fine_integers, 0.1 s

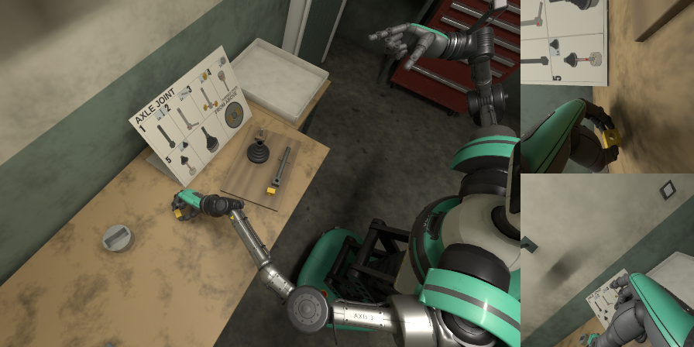R 447 -196 486, 39 91 -17, 92 -40 -3, 72, tips 15 -12 123, 15 106 124, 6 43 75, -10 40 66, -22 39 60. L 747 322 20, 32 65 -69, -90 44 -1, 23, tips 15 -25 124, 24 -63 125, 6 -64 125, -10 -43 56, -22 -42 51. Base. Camera 429 449 867, 19 -43 -88, -82 -56 9
44700,-19558,48592,-16634,-10597,-13675,7174,1514,-1231,12299,1530,10555,12375,642,4332,7473,-967,4029,6600,-2156,3907,6012,74655,32151,2032,-12769,20308,5333,2317,1466,-2549,12359,2366,-6341,12502,580,-6391,12511,-997,-4254,5595,-2171,-4163,5060,0,0,0

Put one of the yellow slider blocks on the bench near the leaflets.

44769,-19491,48598,-16623,-10614,-13687,7131,1492,-1200,12307,1556,10564,12421,644,4331,7461,-971,4034,6586,-2120,3909,6043,74629,32198,1690,-12767,20372,5335,829,1668,-3399,12209,2316,-5941,12402,580,-5941,12361,-1044,-4204,5657,-2132,-4164,5056,0,-4,-3
